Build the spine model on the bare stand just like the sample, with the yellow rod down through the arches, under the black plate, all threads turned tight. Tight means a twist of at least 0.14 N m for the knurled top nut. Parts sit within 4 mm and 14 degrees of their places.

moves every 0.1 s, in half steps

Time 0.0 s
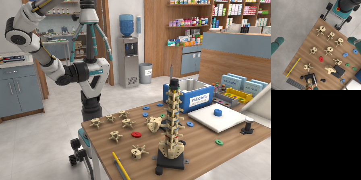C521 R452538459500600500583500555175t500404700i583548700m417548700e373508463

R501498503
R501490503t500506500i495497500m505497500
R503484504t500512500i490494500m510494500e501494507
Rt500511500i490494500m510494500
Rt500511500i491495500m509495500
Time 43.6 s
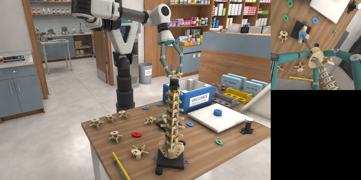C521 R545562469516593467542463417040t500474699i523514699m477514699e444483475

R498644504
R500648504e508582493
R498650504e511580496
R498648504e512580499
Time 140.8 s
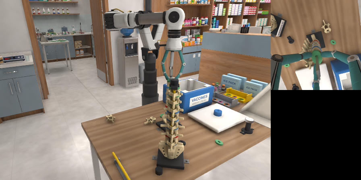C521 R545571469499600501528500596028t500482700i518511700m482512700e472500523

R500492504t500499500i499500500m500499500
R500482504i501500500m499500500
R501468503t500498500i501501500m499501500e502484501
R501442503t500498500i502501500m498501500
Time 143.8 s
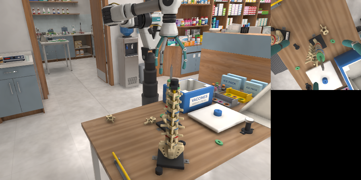C521 R537556464499600501550500586146t500421700i569540700m432539700e469494524

R431590463497560501500t500511500i491494500m510494500
R432594465497562501500t500511500i491494500m510494500
R435598473497564501500t500511500i491494500m510494500e474534508
R441602480497566501500t500511500i490494500m510494500e476534508
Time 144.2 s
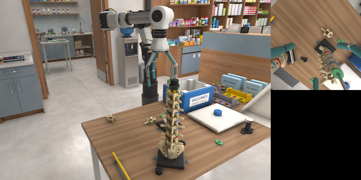C521 R526571458499600501576500565115t500436700i557532700m445531700e464500526

R449606495498568499500t500511500i490494500m510494500e473536509
R459608507498570499500t500511500i490494500m510494500e475538510
R471610524498570499500t500512500i490494500m511494500
R483608536498570499500t500512496i490494499m511494492
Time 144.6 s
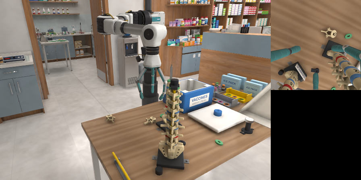C521 R519587457499600500593501536089t500449700i545526700m457524700e460505527

R494606550498568499500t500512485i489494488m511494482
R502604561497566501500t500512474i489494478m510494471
R511600570498564499500i491495472m503499487
R517596575498562499500t500504487i498499487m502499488
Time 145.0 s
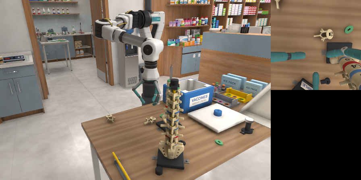C521 R518606465499600500600501495050t500468674i527516676m473515673e456511529

R520594578498560499500t500500499i501501502m500500499e489532508
R522594579498558499500t500503499i498499503m505497495e495532506
R520592574499554497500t500501496i498499493m500500497e497532505
R520590565499548497500t500502499i498499498m501499499e502534505
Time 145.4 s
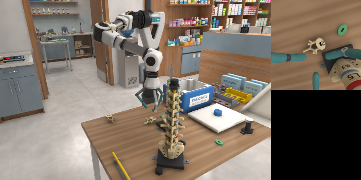C521 R521622477499600499593501464045t500471670i525515673m476514669e454516531

R512582548501536498500t500504496i496498496m503498497
R509568531500522500500t500499499i501500497m499501500
R503546517
Rt500497500
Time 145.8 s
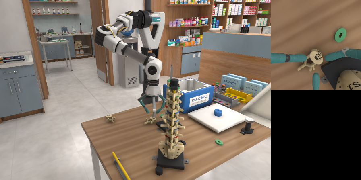C521 R523633483499600499586500450044t500471668i525514668m476514667e455521531

hold
hold
hold
R501522498501504498500t500503500i497499500m502499500
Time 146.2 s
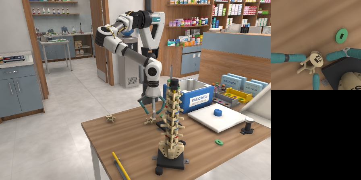C521 R523635483499600499586500449048t500470667i527515668m474515668e455522531

R500546496502506496500t500505500i495498500m504498500
R499556497t500505500i496498500
R498548499t500505500i495497500m505497500
R501528503t500505500i496497500m505497500
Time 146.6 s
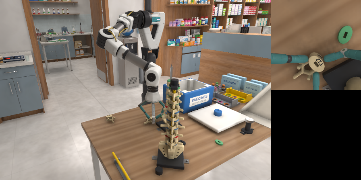C521 R523643482500600500585500447037t500476667i521512668m478513668e458525531

R501514503t500501500i495497500m500499500
Ri495497500
Rt500503498i498499498m503497497
Rt500506497i497498497m508496496
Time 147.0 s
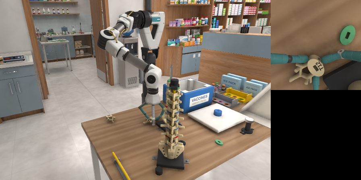C521 R523645482501600500585500447033t500476668i517510668m478513668e459526531

Rt500505498i499499498m506497497
Ri498498499m504497499
hold
hold
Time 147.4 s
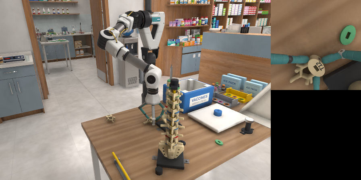C521 R523645482501600500585500447032t500477667i518510667m480513667e459526531

Rm504496498
R501490503
R501482503
R501476503
